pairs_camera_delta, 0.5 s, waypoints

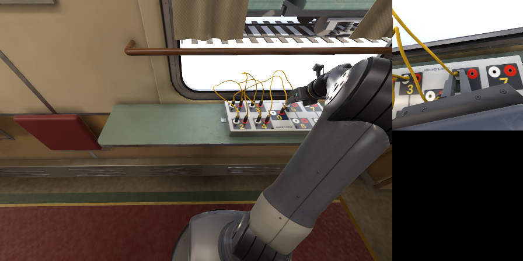R 418 -130 702, -9 12 99, 98 -15 11, 13. Base. Head 0 50. Camera 521, 0 -65 -76

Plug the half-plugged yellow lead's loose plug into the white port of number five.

position x=+0 y=+18 z=+19 rotation rx=+0.6 ry=+0.1 rz=+0.0 grip=-13 | base forward=+0 left=+0 turn_left=+0.0
